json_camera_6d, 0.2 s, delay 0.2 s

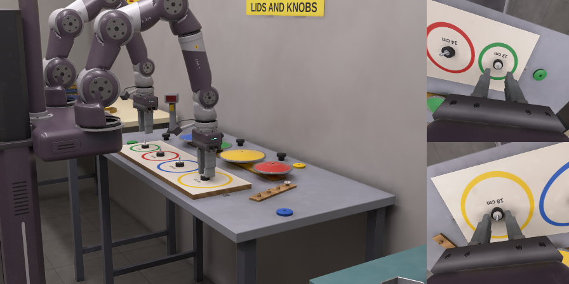R -20 86 1650, 1 97 23, -47 -20 86, 33. L -242 -47 2012, 0 97 24, -57 -20 80, 33. Base. Camera 512, -1 -97 -24
{"right": {"position": [-0.020, 0.086, 1.650], "rotation": [-0.881, 0.121, -0.458, -0.474, -0.200, 0.858], "gripper": 0.033}, "left": {"position": [-0.242, -0.047, 2.012], "rotation": [-0.824, 0.140, -0.548, -0.566, -0.197, 0.801], "gripper": 0.033}, "base": [0.000, 0.000, 0.000]}

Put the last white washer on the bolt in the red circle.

{"right": {"position": [-0.020, 0.069, 1.645], "rotation": [-0.880, 0.121, -0.459, -0.474, -0.200, 0.857], "gripper": 0.033}, "left": {"position": [-0.242, -0.047, 2.012], "rotation": [-0.824, 0.140, -0.548, -0.566, -0.197, 0.800], "gripper": 0.033}, "base": [0.000, 0.000, 0.000]}
